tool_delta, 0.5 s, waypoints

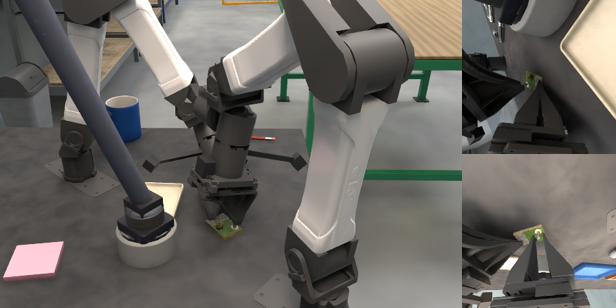R 7 474 645, -22 97 -12, 47 0 -88, 16. L -41 491 677, 28 57 -77, -19 82 54, 0. Camera 505, 0 48 88, 100 1 0

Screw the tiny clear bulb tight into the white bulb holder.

R497498500487498450500 L500500500500500500500
